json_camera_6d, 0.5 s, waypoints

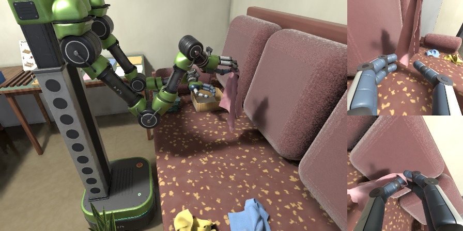R 262 -205 898, 97 10 24, 26 -43 -87, 0, tips 0 -6 146, 12 5 148, -12 2 147. L 201 -117 1148, 62 49 -61, -78 38 -50, 34, tips 0 26 146, 12 -25 147, -12 -25 146. Base. Camera 1454, -5 -84 -55
{"right": {"position": [0.262, -0.205, 0.898], "rotation": [-0.016, -0.899, 0.438, 0.256, -0.427, -0.867], "gripper": 0.000, "thumb": [0.000, -0.006, 0.146], "index": [0.012, 0.005, 0.148], "middle": [-0.012, 0.002, 0.147]}, "left": {"position": [0.201, -0.117, 1.148], "rotation": [0.012, -0.785, -0.620, -0.781, 0.380, -0.496], "gripper": 0.034, "thumb": [0.000, 0.026, 0.146], "index": [0.012, -0.025, 0.147], "middle": [-0.012, -0.025, 0.146]}, "base": [0.000, 0.000, 0.000]}

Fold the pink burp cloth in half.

{"right": {"position": [0.262, -0.205, 0.898], "rotation": [-0.017, -0.899, 0.438, 0.255, -0.427, -0.867], "gripper": 0.000, "thumb": [0.000, 0.021, 0.128], "index": [0.012, -0.019, 0.135], "middle": [-0.012, -0.020, 0.134]}, "left": {"position": [0.201, -0.117, 1.148], "rotation": [0.012, -0.785, -0.620, -0.781, 0.380, -0.496], "gripper": 0.035, "thumb": [0.000, 0.027, 0.146], "index": [0.012, -0.025, 0.147], "middle": [-0.012, -0.026, 0.147]}, "base": [0.000, 0.000, 0.000]}
